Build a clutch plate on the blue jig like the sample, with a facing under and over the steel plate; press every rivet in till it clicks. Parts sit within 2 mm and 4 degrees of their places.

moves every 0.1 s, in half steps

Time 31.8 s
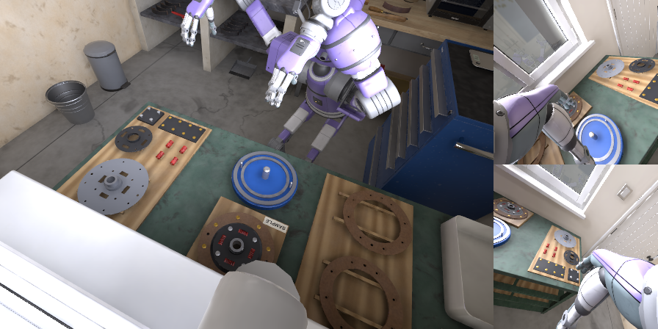C554 R469609472500600500434500425096t515488623i521606624m504606625r487607622e508599550 L533600389500600500566500576096t515512623i521394624m504394625r487393622e601602390

hold
B504499505
B515495518
B531491536
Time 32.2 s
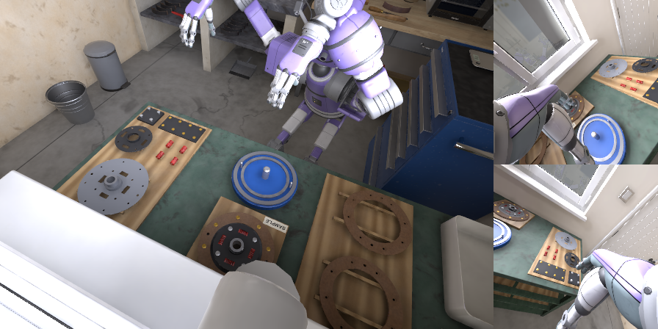C554 R468608466499600500437499422096t515488623i521606624m504606625r487607622e505599547 L534599386500600500563500578096t515512623i521394624m504394625r487393622e602602388

B545488552
B554486563
B557485567
B554486564
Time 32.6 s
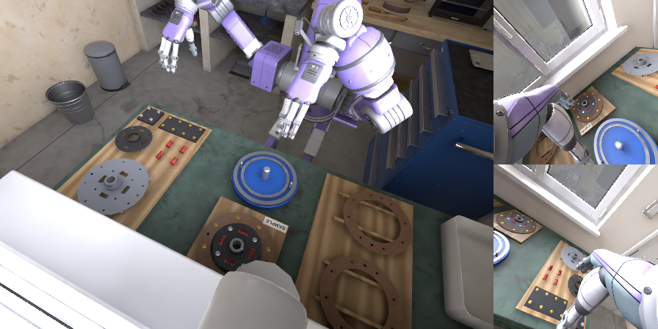C554 R457609426500600500452500412096t515488623i521606624m504606625r487607622e481599516 L537600359500600500548500588096t515512623i521394624m504394625r487393622e604602376

B547488556
B537490543
B521494525
hold
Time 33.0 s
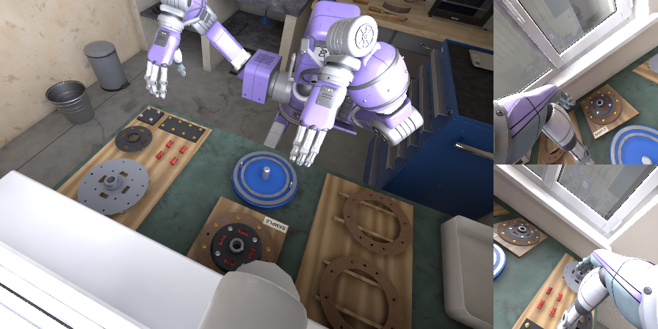C554 R455610401500600501461501408096t515488623i521606624m504606625r487607622e467599489 L541601343500600501539499592096t515512623i521394624m504394625r487393622e606602366

hold
hold
hold
hold
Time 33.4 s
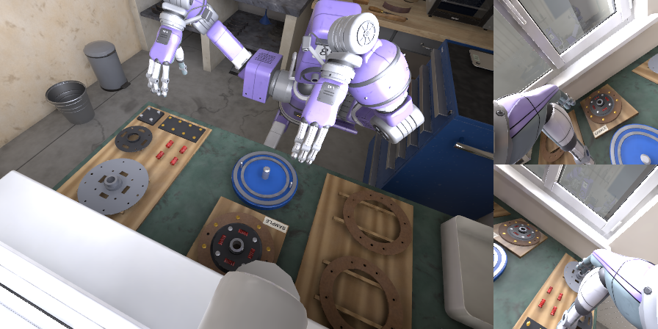C554 R455609403500600500461500408096t515488623i521606624m504606625r487607622e468599490 L541600345500600500539500592096t515512623i521394624m504394625r487393622e607602366

hold
hold
hold
Li501500500r500507501
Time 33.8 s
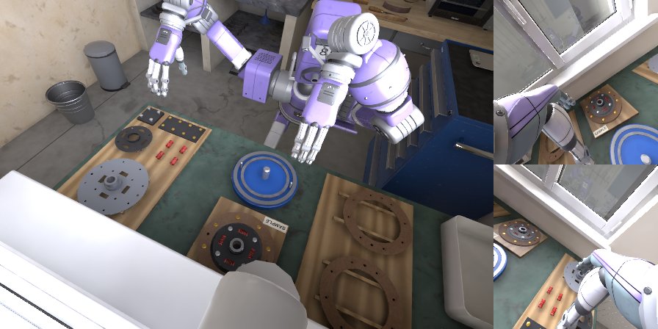C554 R455609403500600500461500408096t515488623i521606624m504606625r487607622e467599489 L541600345500600500539500592096t515512623i521394624m504394625r487393622e607602366

Li502500500m501500500r500533498
Lm502500500r502561474
Li502500500r502553453
Lr504527452
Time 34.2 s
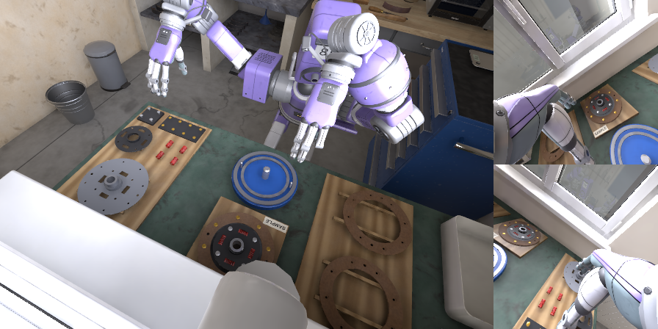C554 R455609403500600500461500408096t515488623i521606624m504606625r487607622e467599489 L541600345500600500539500592096t515512623i524395624m506394625r490458585e607602366

Lr501506475
hold
Lr500500495
hold
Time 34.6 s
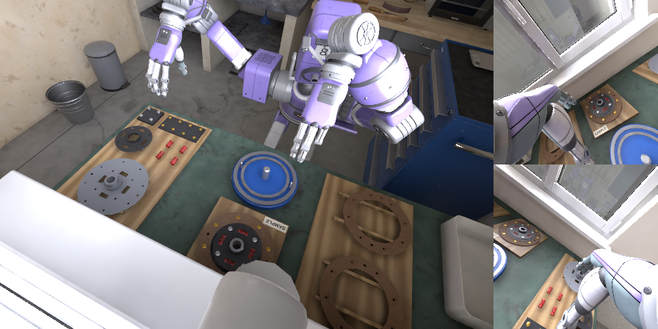C554 R455609403500600500461500408096t515488623i521606624m504606625r487607622e467599489 L541600345500600500539500592096t515512623i524395624m506394625r490460568e607602366

Ri501500500r500494501
Ri502500500m501500500r500467498
Rm502500500r502439474
Ri502500500m502500500r502446453
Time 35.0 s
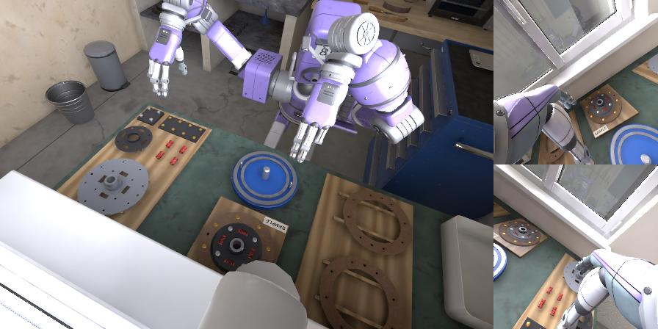C554 R455609403500600500461500408096t515488623i523606624m505606625r487554607e467599489 L541600345500600500539500592096t515512623i524395624m506394625r490460566e607602366

Rr504473451
Rr501494474
hold
Rr500500496
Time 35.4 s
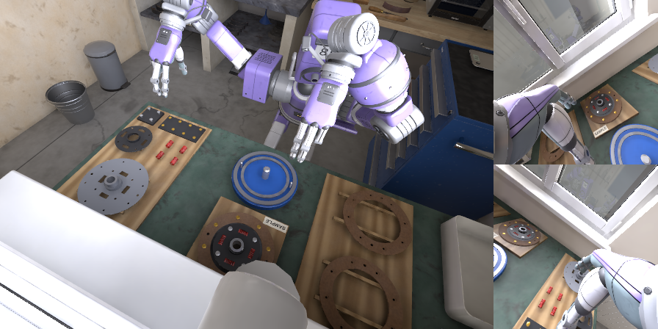C554 R455609403500600500461500408096t515488623i524605624m506606625r490540570e467599489 L541600345500600500539500592096t515512623i524395624m506394625r490460566e607602366

R499500502
R493498505497502500500
R478494513494504500500
R463490524490506499500
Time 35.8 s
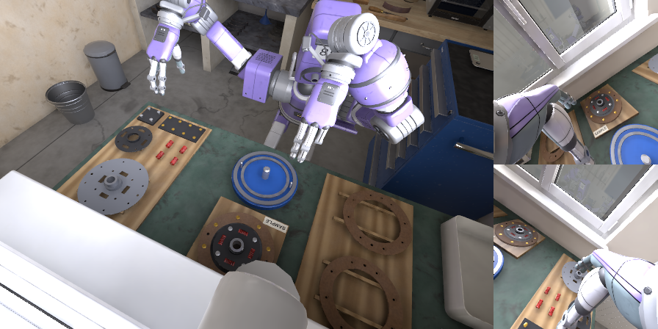C554 R453608405500600497459497409096t515488623i524605624m506606625r490540566e467601490 L542600345500600500539500592096t515512623i524395624m506394625r490460566e607602366

R448488535487506497500
R432490544483510495500e485540529
R418494553480512496500e481552534
R409502561477512496500e477566533
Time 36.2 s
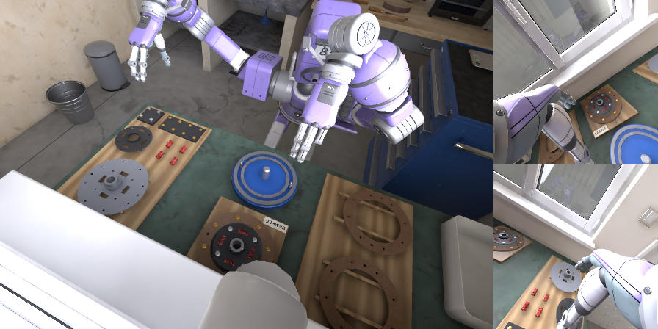C554 R438606414502599484453487413096t515488623i524605624m506606625r490540566e463609496 L542600345500600500539500592096t515512623i524395624m506394625r490460566e607602366

R403514562478512494500e475574526
R398530559478512491500e473582516
R400544550478510489500e470588503
R405560536479508487500e471592491
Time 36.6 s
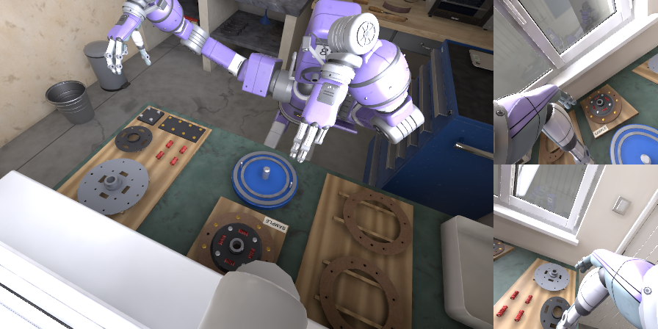C554 R418613425508594467445476420096t515488623i524605624m506606625r490540566e458626500 L541600345500600500539500592096t515512623i524395624m506394625r490460566e607602366

R410574514481504488500e468594472
R420584488482500487500e468592451
R428590461486498485500e470584431
R430600434492500482500e476572412
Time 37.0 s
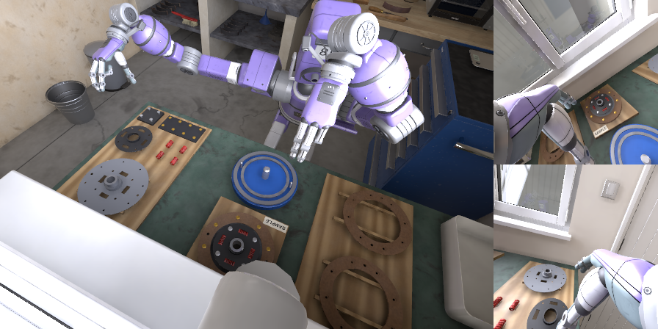C554 R402630420517588456443473423096t515488623i524605624m506606625r490540566e451645490 L541600345500600500539500592096t515512623i524395624m506394625r490460566e607602366

R437602405497504482500e479552396
R445606380506508481500e487536382
R461602362515508483500e494516370
R484584355522506490500
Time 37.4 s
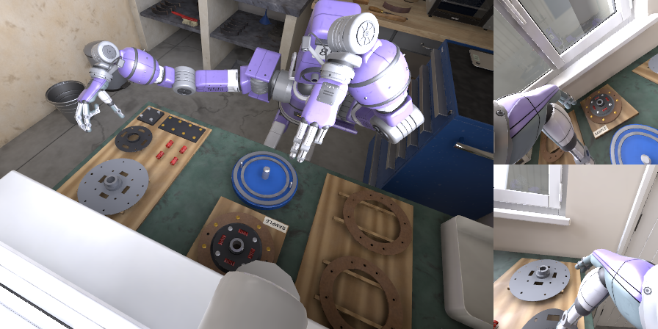C554 R392652395528587460437485424096t515488623i524605624m506606625r490540566e448653466 L541600345500600500539500592096t515512623i524395624m506394625r490460566e607602366

R505560358525502498500
R521536364527500505500
R529512379526500512500
R533492396527500518500
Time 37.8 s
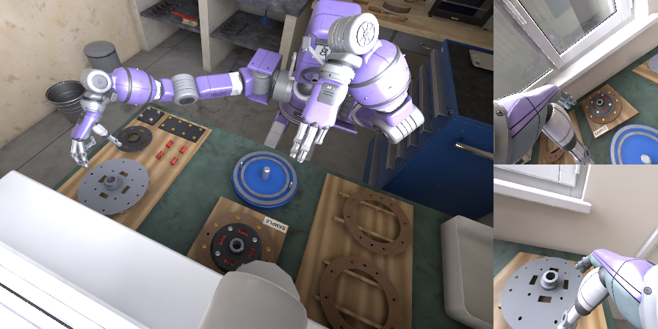C554 R397658369524594477438497422096t515488623i524605624m506606625r490540566e453645442 L541600345500600500539500592096t515512623i524395624m506394625r490460566e607602366

R534476413526500522500
R532466430524500524500
R526462449520500523500
R523460462517500520500
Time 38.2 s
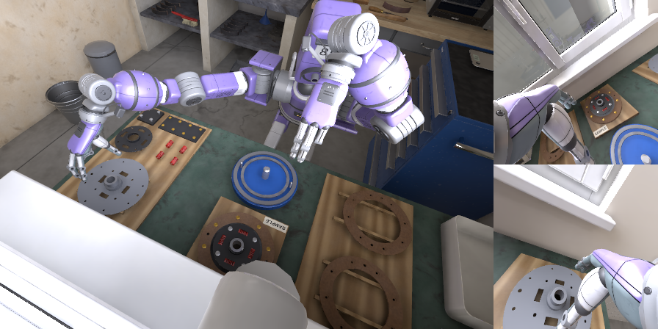C554 R403652357509599493438500422096t515488623i524605624m506606625r490540566e461633427 L542600345500600500539500592096t515512623i524395624m506394625r490460566e607602366

R518462473514502518500
R513468482509502514500
R508480491505500510500
R503490497503500505500
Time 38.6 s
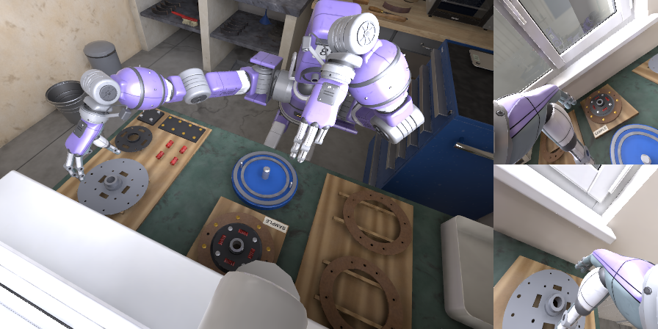C554 R405646354500600500437500422096t515488623i524605624m506606625r490540566e466627422 L542600345500600500539500592096t515512623i524395624m506394625r490460566e607602366

hold
hold
hold
R500514500t500503501i500494501m500497500 L515510498t500497501i500506501m500503500
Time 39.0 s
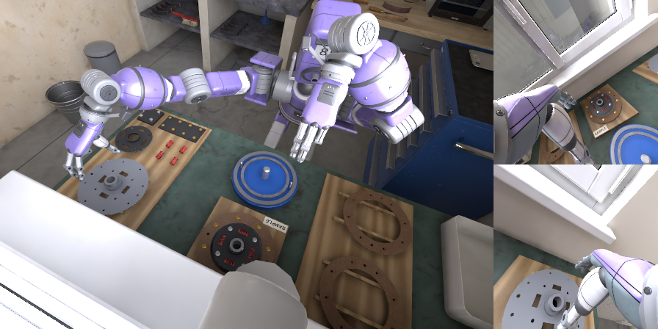C554 R405646354500600500437500422096t515488623i524605624m506606625r490540566e466626422 L542600345500600500539500592096t515512623i524395624m506394625r490460566e607602366

R500532500t500509501i500488501m500491500 L535520493500502500500t500491501i500512501m500509500
R500552500t500512501i500486500m500488500 L556534488500514500500t500488501i500514500m500512500
R500560500t500512500i500489500m500488500 L569542486501526498500t500488500i500511500m500512500
R500558500t500511500i500488500m500488500 L584550483501532498500t500489500i500512500m500512500e595554477
